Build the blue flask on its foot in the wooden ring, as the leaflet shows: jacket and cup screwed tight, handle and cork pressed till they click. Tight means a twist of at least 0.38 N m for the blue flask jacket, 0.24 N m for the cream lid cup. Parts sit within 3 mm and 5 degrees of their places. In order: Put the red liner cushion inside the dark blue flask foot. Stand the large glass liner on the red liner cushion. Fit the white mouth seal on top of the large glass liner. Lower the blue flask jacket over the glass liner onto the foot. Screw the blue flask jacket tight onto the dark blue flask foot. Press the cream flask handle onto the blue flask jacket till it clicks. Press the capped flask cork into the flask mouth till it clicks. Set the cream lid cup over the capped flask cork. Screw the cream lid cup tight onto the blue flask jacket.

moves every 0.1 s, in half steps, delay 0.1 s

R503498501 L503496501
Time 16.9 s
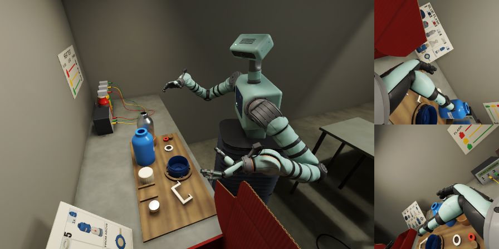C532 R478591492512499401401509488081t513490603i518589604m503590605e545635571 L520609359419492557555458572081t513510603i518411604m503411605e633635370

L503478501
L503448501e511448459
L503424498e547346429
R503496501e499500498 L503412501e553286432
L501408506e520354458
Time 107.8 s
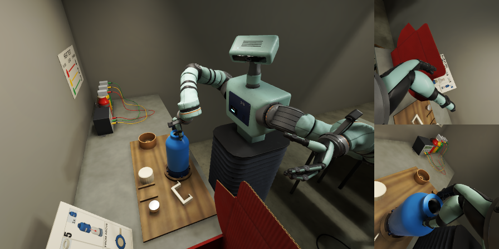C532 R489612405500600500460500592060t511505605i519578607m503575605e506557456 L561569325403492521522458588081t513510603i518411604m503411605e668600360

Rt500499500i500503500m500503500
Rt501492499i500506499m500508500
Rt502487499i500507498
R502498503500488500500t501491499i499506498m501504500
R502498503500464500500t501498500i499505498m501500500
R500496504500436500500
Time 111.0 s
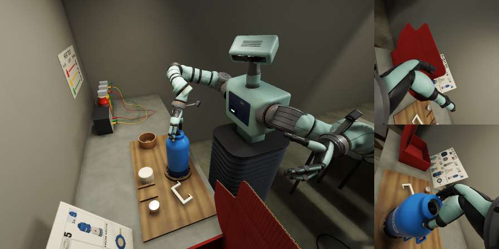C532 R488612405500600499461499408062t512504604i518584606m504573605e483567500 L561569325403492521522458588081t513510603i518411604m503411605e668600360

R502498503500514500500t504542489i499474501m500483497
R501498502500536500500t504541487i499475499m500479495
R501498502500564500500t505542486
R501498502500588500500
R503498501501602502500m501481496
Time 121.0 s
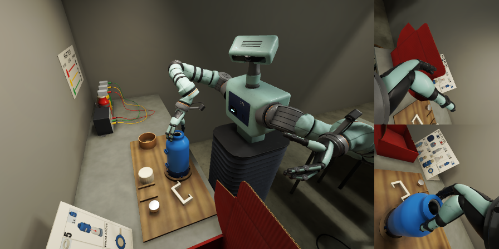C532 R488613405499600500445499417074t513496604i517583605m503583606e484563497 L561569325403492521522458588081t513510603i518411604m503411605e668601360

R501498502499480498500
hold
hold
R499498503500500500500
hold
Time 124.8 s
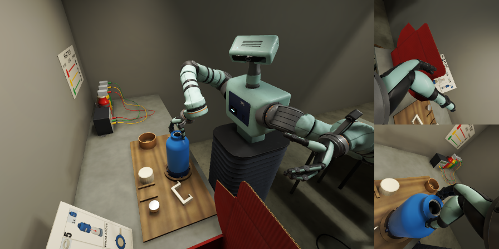C532 R488614405499600500434499575053t507506604i520571605m504572605e504555460 L561569325403492521522458588081t513510603i518411604m503411605e668600360

Rt518544486
hold
hold
Rt510524498i498485499m499491499e502502496 L478504510498504508500t500495501i500505501m500506500e481530479
Rt499500500i500499500m500499500e502502496 L455518519498510517500t500489501i500511501m500511500e466552466
Rt499499500i500501500m500501500 L447546528503520521500t500489501i500512501m500512500e462570478
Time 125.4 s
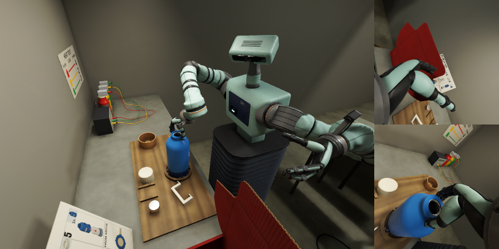C532 R489614405500600500435500576054t508506604i520572606m504572605e504555459 L557570327404488524526460588081t513507604i518415605m503414605e664606356

R499496503500504500500t500499500i500501500m500501500 L446572538509526520500t500488500i500511500m500512500e472572496
R502496503t502499500i499502500m500502500 L451588540514526515500t500489500i500511500m500512500e476564507
Rt502498500i499502500m500502500 L458598536515524510500t500489500i500511500m500512500
Rt503492499i499508500m500508500 L457600537514522504500t500494500i500503500m500502500
R501494502t503491500i499511500m500511500 L450596541512520500500t501481497i500511498m500506498
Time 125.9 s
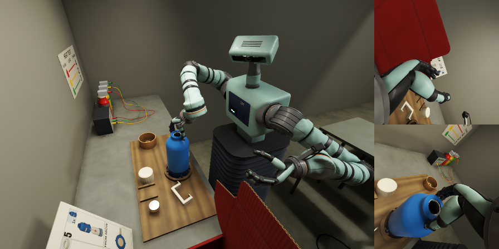C532 R489613405500600500437500577061t508502604i519576605m504576605e504555459 L544592336414470541551457575044t513490605i518433606m503433605e657625358

R499474503498498501500t503494500i499508500m500507500e501494502 L446590546507520496500t500498500i500502500m500502500
R497452506498494501500t503499501i499501500m500502500 L442586552503522494500t500492499i500507499m500505500
R488438519494478506500i499496500m500498500 L445580560499522491500t499506501i500497501m500500501e456538488
R477436532490460510500 L446574566496522489500i500498500e454534488
R470448543487448510500 L445570572490522487500e450530483
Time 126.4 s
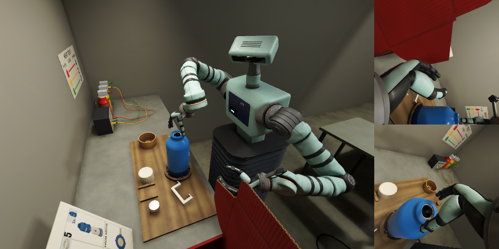C532 R486603407496600496428500569074t512496605i518582606m504583605e502547468 L528616350423470556563452561033t513483604i518437605m504436605e645637356

R463464547484444509500 L444568574486524485500t500502500e446528478
R462480550480444509500 L446566573482524485500
R465486551477446509500 L447564572478524485500
R467490551474448506500 L450562573469524483500
R469494555468450505500 L453562571462526483500
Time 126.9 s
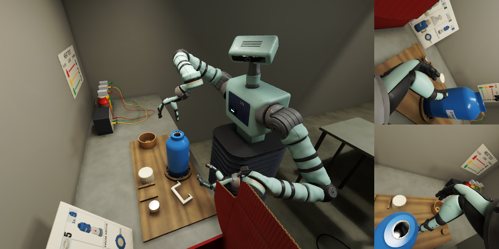C532 R476596419494597475403500523073t512496605i518582605m504582605e489550502 L513635371435489575570454554038t512486605i518436605m503435605e629645352

R471500561464452502500 L455560561456526484500
R469504566460456498500 L455558549449524484500
R466508573458460495500 L456550532442520483500e419506480
R466510577457466493500 L457542513437518483500e420498477
R468508576462472490500 L461532493435516484500
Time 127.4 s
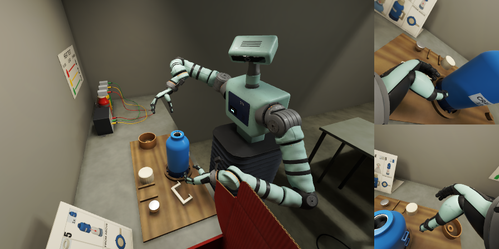C532 R468597435511582443402500481073t512496605i518582605m504582605e491571542 L501653384454535582577469556038t512486605i518436605m504435605e608647346

R471506570469480490500 L464522474435512484500
R476502551477488492500 L468510456435508484500
R482498533488492495500 L472498444437506483500
R490496515495496499500 L480490438443506482500
L487488438450504483500
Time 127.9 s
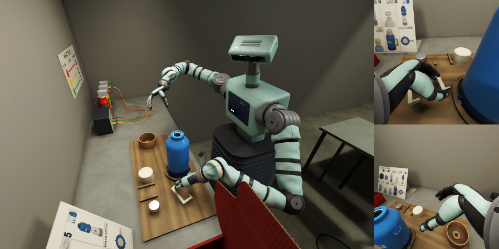C532 R462598449524567430406499467073t512496605i518582605m504582605e501575557 L492658373470582549580493560038t512486605i518436605m504435605e590638337

L494492450461502485500
L499498466475500489500
L502498483488500495500
hold
hold
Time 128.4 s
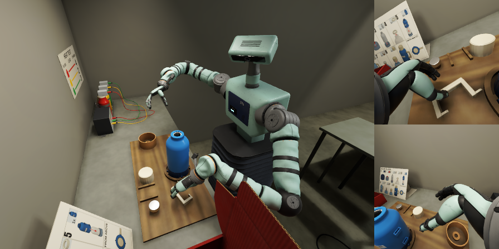C532 R462598449524567430406499467073t512496605i518582605m504582605e501575557 L491658362479594527580500559038t512486605i518436605m504435605e586633334

R503498501
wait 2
R504498500
hold
L502498499
hold
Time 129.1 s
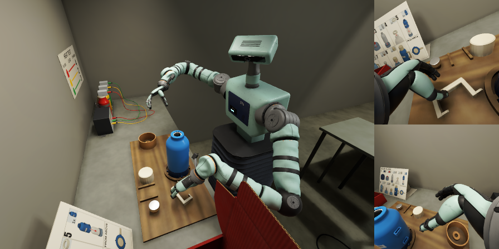C532 R462598449524567430406499467073t512496605i518582605m504582605e501575557 L491658362479594527580500560038t512486605i518436605m504435605e586633334

R502498499
hold
L499510505
L494534513499500498500
L493544516
L494538513
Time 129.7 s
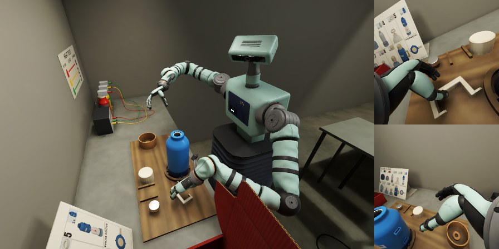C532 R462598449524567430406499467073t512496605i518582605m504582605e501576557 L490664364480594527580500559038t512486605i518436605m504435605e585636337

L498524508
L500508504
hold
hold
Lt500497500i500502500m500503500
Lt500495500i500505500m500505500
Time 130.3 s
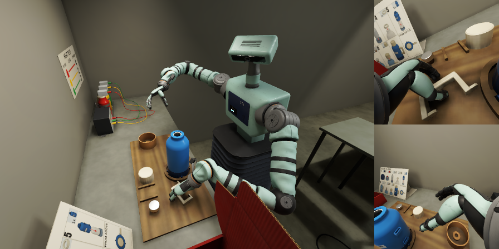C532 R462598449524567430406499467073t512496605i518582605m504582605e501576557 L489668365480594527580500559038t512486605i518436605m504435605e585638338

Lt500495500m500505500
Lt500495500i500504500m500505500
Lt500496500i500504500m500505500
Lt500496500i500504500m500505500
Lt500495500i500504500m500505500
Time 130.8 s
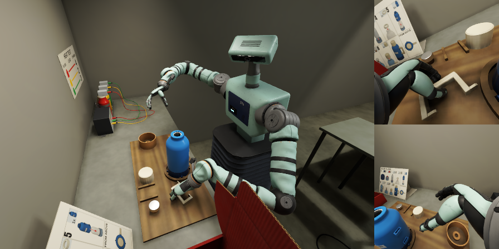C532 R462598449524567430406499467073t512496605i518582605m504582605e501576557 L489668365480594527580500559024t513479605i518442605m504443605e585638338

Lt500495500i500504500m500505500
Lt500496500i500504500m500505500
Lt500495500i500504500m500505500
Lt500495500i500505500m500506500
Lt500500499i500505500m500501500
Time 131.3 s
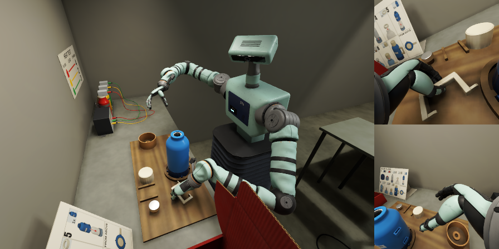C532 R462598449524567430406499467073t512496605i518582605m504582605e501576557 L489668365480594527580500559012t513474605i518448605m504450606e585638338

Lt500498499i500502500m500502499
Lt500493498i500502499m500503498
Lt501488497i500503498m500504498
Li500504498
L503494501
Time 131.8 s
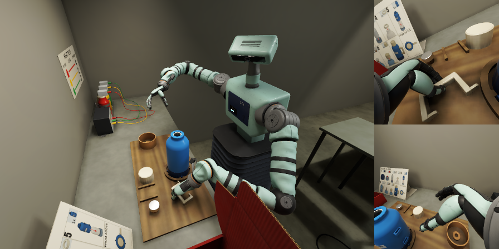C532 R462598449524567430406499467073t512496605i518582605m504582605e501576557 L489668365480594527580500559010t513473605i518450605m503450606e585638338

L503480501500498500500
L506466499500494500500
L527460498500480500500
L548460500500466500500
L558478504500454500500
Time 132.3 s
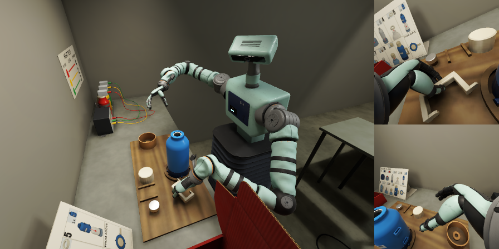C532 R462598449524567430406499467073t512496605i518582605m504582605e501576557 L492662365477594525573500568010t513472605i518450605m503450606e586638338

L556498505500448500500
L546518508500452500500
L535530508499462498500e508542542
L521532504499476498500e507522524
L508528502
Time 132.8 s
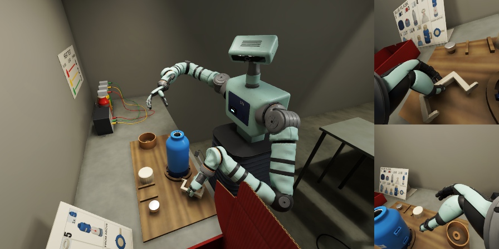C532 R462598449524567430406499467073t512496605i518582605m504582605e500576556 L504665366469594514541500591010t513472605i518450605m503450606e590648347

L504514502
L503502501
hold
hold
Lt500493498i500504499m500503499
Lt500498500i500501500m500501500
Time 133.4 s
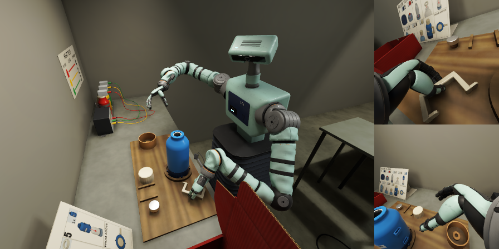C532 R462598449524567430406499467073t512496605i518582605m504582605e501576556 L504668366469594513539500592010t513472605i518450605m503450606e590648347

Lt500501500i500499500m500499500
Lt500501500i500499500m500499500
Lt500502500i500498500m500498500
Lt500502500i500497500m500497500
Lt500505500i500494500m500493500
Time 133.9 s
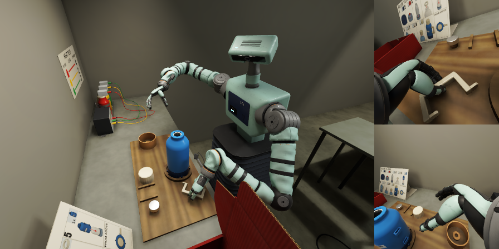C532 R462598449524567430406499467073t512496605i518582605m504582605e501576556 L504668366469594513539500592015t513475605i518447605m503448606e590648347

L502494499t500510499i500489500m500488499
L502470499t500510499i500490500m500489499
L503446501500504500500t500507500
L505442501497528495500
L506450503495552491500
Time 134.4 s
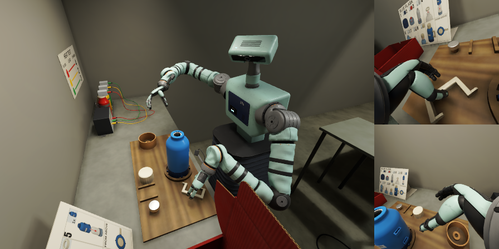C532 R462598449524567430406499467073t512496605i518582605m504582605e501576556 L505659366472595515548500588038t513486605i518436605m503435605e588647346

L510462501492564491500
L514474504491566489500
L516482504490568490500
L519488505489568493500
L519492505488568495500
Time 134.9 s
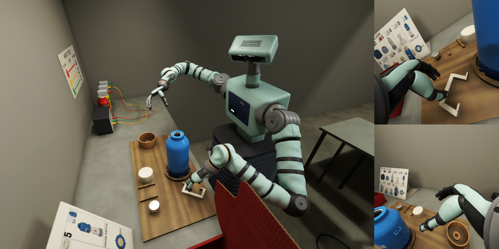C532 R462598449524567430406499467073t512496605i518582605m504582605e501576557 L509653367492598517590500544039t513486605i518436605m503435605e594633333

L521498504486568496500
L522502501486566496500
L523506500487566498500e525480488
L525512499487564501500
L527516498488556503500
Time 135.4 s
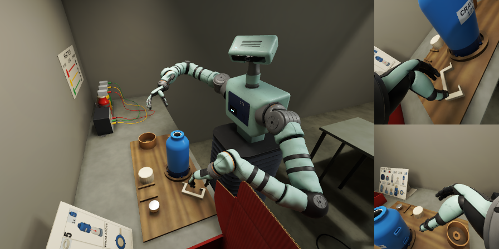C532 R462598449524567430406499467073t512496605i518582605m504582605e500576557 L515655368501600505599500483039t513486605i518436605m503435605e602625328

L522514499492542502500
L516512500495528503500
L509506499497514502500
hold
hold
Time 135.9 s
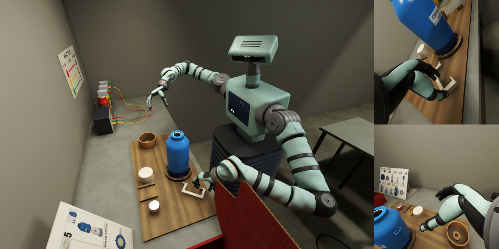C532 R462598449524567430406499467073t512496605i518582605m504582605e500576556 L518658367500600501592501461039t513486605i518436605m503435605e606624328

L502516503499496498500
L503532505499492498500
L503536505
L502534503
L501528502
